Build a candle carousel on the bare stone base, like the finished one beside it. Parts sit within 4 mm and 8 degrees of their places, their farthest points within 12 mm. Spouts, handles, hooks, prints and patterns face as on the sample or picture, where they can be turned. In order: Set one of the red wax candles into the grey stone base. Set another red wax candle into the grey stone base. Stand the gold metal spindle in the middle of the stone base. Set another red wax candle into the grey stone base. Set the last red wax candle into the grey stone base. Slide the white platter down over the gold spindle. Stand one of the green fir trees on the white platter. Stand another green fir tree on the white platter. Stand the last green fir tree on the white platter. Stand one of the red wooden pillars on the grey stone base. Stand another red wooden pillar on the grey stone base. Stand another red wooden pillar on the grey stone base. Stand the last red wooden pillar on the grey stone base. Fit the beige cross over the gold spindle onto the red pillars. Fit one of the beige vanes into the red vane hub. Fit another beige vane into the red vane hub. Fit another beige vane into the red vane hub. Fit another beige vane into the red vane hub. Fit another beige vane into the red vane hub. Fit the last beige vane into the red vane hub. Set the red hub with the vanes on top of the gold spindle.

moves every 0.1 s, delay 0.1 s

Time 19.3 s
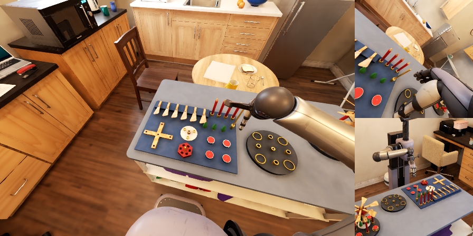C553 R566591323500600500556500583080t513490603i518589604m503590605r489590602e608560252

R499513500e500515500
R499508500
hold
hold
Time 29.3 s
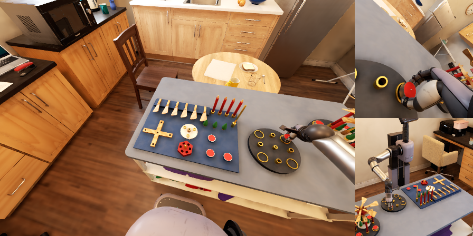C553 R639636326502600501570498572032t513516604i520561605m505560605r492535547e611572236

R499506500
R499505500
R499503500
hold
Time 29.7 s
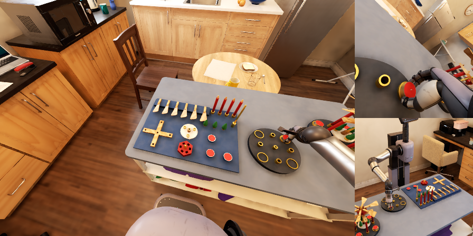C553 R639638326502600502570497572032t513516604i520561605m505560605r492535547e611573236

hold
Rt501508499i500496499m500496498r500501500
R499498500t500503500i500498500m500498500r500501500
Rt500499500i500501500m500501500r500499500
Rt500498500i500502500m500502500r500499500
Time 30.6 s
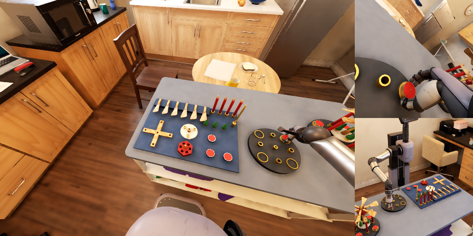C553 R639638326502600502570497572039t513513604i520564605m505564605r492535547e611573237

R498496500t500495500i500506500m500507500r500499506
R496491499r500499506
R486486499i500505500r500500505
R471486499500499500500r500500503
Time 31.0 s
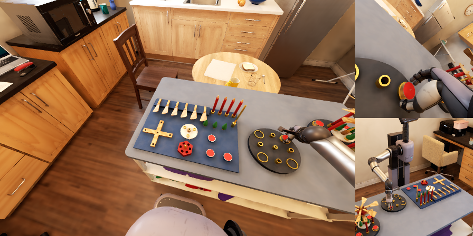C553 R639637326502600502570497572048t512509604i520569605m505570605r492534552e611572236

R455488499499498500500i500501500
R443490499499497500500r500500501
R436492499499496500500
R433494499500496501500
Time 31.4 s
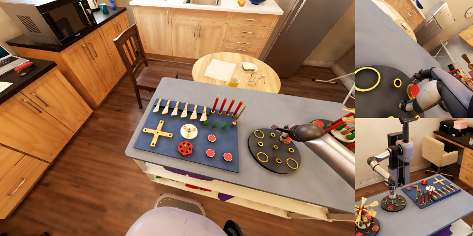C553 R627633326502600501568497573051t512507604i520571605m505572605r492534555e611571234

R432495500500496501500
R432496500500496501500
R432497501499496501500e497505519
R431499501499496501500
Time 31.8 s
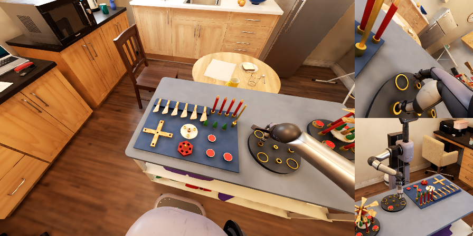C553 R605632326502600502565498576051t513507604i520571605m505572605r492534555e611571237

R431500501499496501500
R432500501500496500500
R432500502500496500500
R432500502500496500500
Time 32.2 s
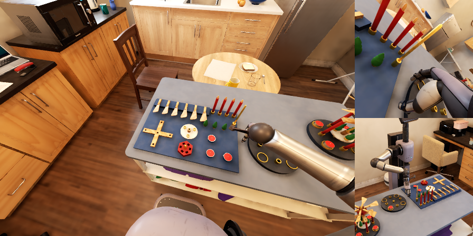C553 R582632326501600501562499579051t513507604i520571605m505572605r492534555e610573246

R432500503499496501500
R433498503499496501500e478507547
R440497503e477507543
R451496501500497500500e480505534
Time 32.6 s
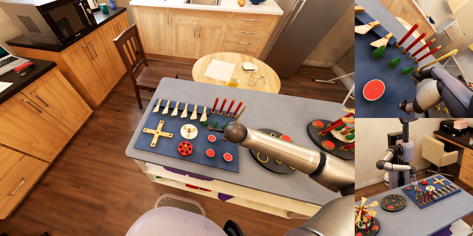C553 R560632328500600501558499582051t513507604i520571605m505572605r492534555e604574261

R467496501500498500500e485503523
R482498500
hold
hold
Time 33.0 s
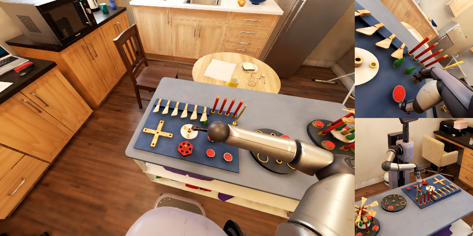C554 R547631328500600500556500583051t513507604i520571605m505572605r492534555e599576270

hold
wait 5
R499510500
R500521500t500504500i500496500m500496500
R500527500t500505500i500495500m500495500
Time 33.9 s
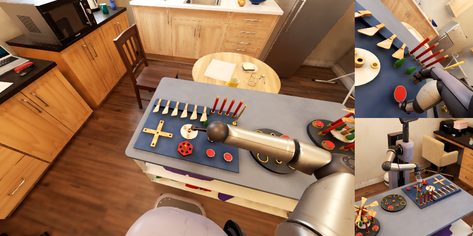C553 R547632328500600500556500583051t513507604i520571605m505572605r492534555e599576271

R500525500t500505500i500495500m500495500
R499516499t500505500i500495500m500495500
R499508499t500504500i500495500m500495500
Rt500504500i500495500m500495500
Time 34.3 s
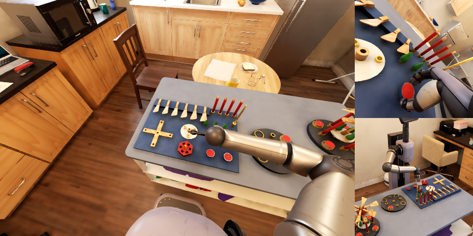C554 R547640328500600500556500583041t513512604i520566605m505566605r492534555e598579271

Rt500504500i500495500m500495500
Rt500504500i500495500m500495500
Rt500501500i500499500m500499500
Rt500505499i499498499m500498499r500500499
Rt501510498i499496499m500496498r500500497
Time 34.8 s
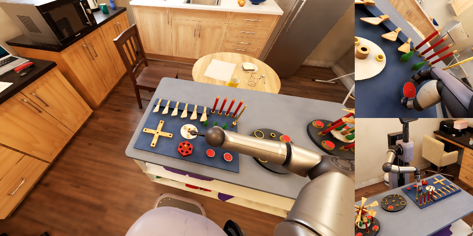C554 R547641328500600500556500583034t513515605i520561606m505561606r492534555e598580271

Rt501512498i499494499m500495498
hold
Rt501512498i499493499m500494499r500500498
Rr500500498
Rr500500498
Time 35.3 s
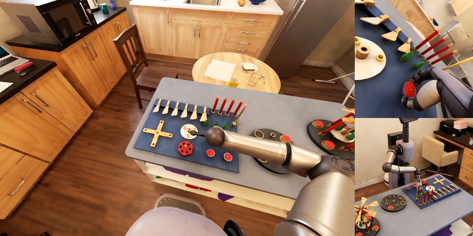C554 R547641328500600500556500583032t513516604i520561605m505561605r492534552e598580271

hold
R501497500r500500498
R505493501
R517490502
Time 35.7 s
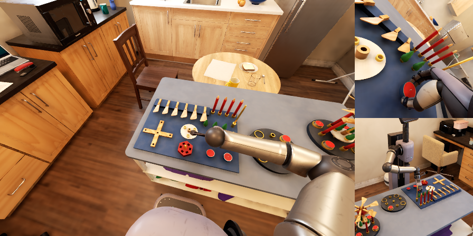C554 R547640328500600500556500583032t513516604i520561605m505560606r492534550e598580271

R534489504t500512498r500501498
R550490506e521492466
R560492507
R565492507
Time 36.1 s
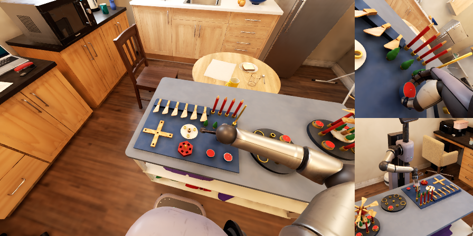C554 R559637330500600500556500583032t512516604i520561605m505561606r492535548e602577265

R567492507t501512498i500494499r500501499
R567492507
R567492507
R567493506
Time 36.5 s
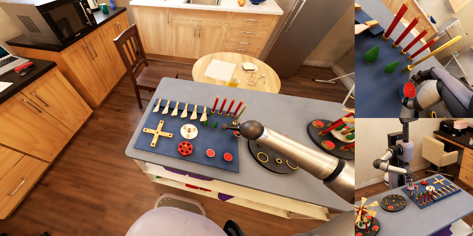C553 R581635332500600500556500583032t512516604i520560605m505561606r492536547e608574252

R567495505
R561500504
R550505503
R534507502
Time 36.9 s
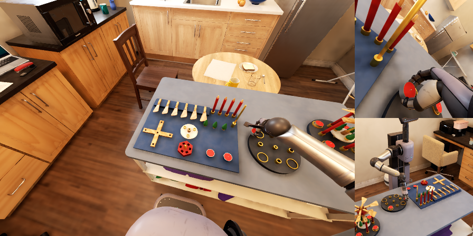C553 R603634333500600500556500583032t512516604i521560605m505561606r492536547e610572244

R518505501
hold
hold
hold
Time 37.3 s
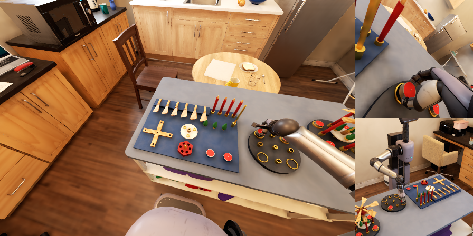C553 R610636334500600500556500583032t512516604i521560605m505561606r492536547e611572242

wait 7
Rt502512498
R498500499501500500500
R497502498
R498504498
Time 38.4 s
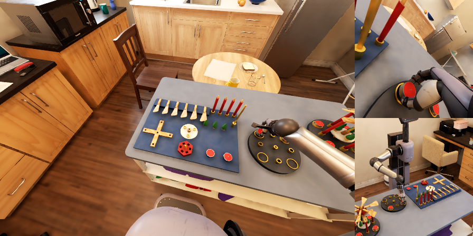C553 R609636334500600501556499583032t513516604i521560606m505560606r492536547e611572242

R499506499
R499507499
R499506500e499506501
R499504500
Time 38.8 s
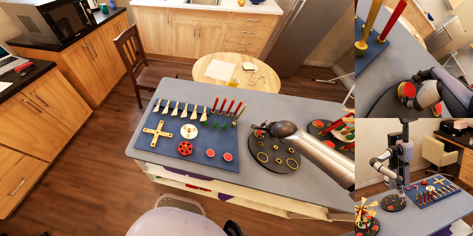C553 R609638333500600501556499583032t513516604i521560606m505560606r492536547e611572242

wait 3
Rt501511498m500495498
R499499500t500505499i499497499m500498499
Rt500499500i500501500m500501500
Rt500498500i500502500m500502500
Rt500497500i500503500m500503500
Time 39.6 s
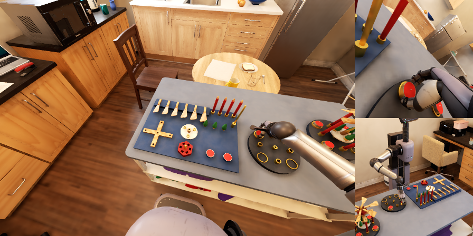C553 R609639334500600501556499583034t513514604i520561605m505561605r492536547e610574242

Rt500496500i500504500m500504500
Rt500497500
Rt500499500i500503500m500503500r500499504
R498495500501501500500t500497500i500506500m500506500r500498505
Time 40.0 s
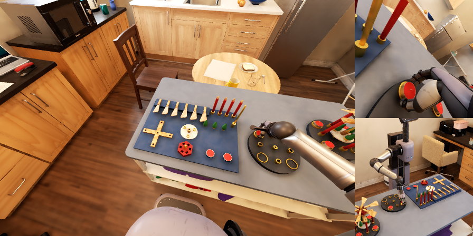C553 R609639334500600501556499583042t513511604i520565605m505565605r492536547e610574242

R496489500502502502500t500497500r500498506
R491485501504505504500t500503500i499498500m500499500r500499506
R483485502506509508500t500508499i499494499m500494499r500500503
R475488504508513511500t500504500i500497500m500497500r500500503
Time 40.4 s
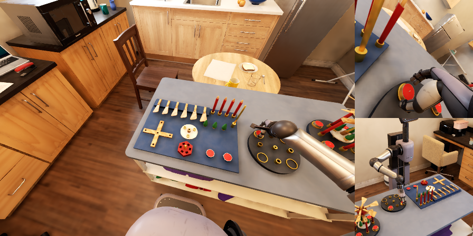C553 R608636334497600504559498581045t513511604i520568605m505568605r492534554e611574241

R470491505510515513500t500505500i500495500m500495500r500500501
R467493506511515513500t500502500i500499500m500499500
R467495507512515513500t500507499i500496499m500497499r500500498
R467497508513516512500t499500500i500499500m500499500r500501500
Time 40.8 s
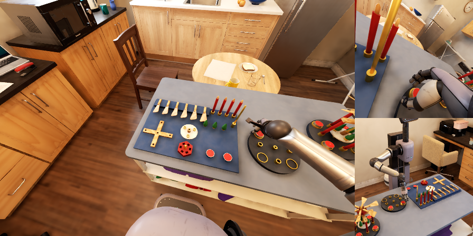C553 R598633336485597517571499570034t513516604i520563605m505564605r492534555e611573241

R467499509513516512500t500503500i500497500m500497500r500500499
R469500509512515511500t500498501i500500501m500499501r500500501
R474501509511512509500t500503500i500499500m500499500
R481501506508509506500t500498500
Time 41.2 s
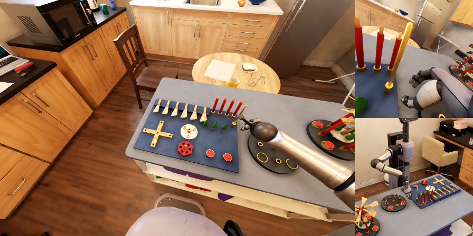C553 R587633340477591534583500556031t513518604i520561605m505562605r492534555e610575244

Rt500499500
R495500501i500501500
Ri500501500
hold
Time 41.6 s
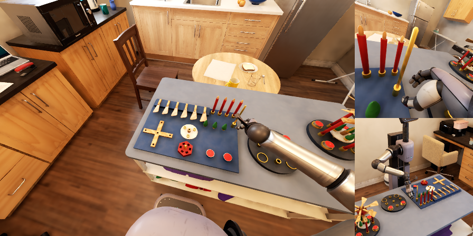C553 R584633341476588540586500551031t512517604i520561605m505561605r492534555e609576247

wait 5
R494505509
R490511517501500499500t500504500i500496500m500496500
R488516520t500505500
R489515517i500496500m500495500
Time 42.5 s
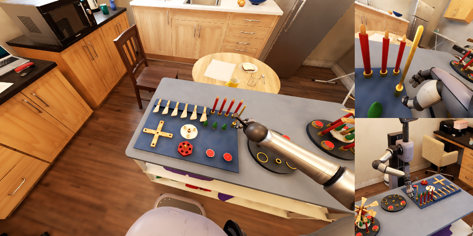C553 R582635344476588540586500551030t513518604i520561605m505561605r492534555e608577250

R493510510t500504500i500496500m500495500
Rt500504500i500496500m500495500
Rt500504500i500496500m500495500
Rt500499500i500496500m500495500
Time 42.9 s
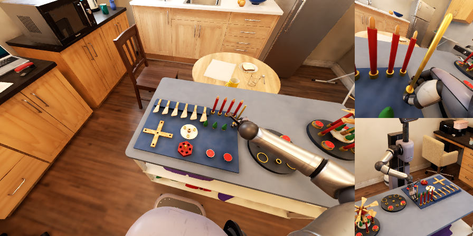C554 R580639348476588541586499551019t513523604i520556605m505554605r492534555e606580255

Ri500496500m500495500
Ri500495500m500495500
Ri500495500m500501500
Ri500495500
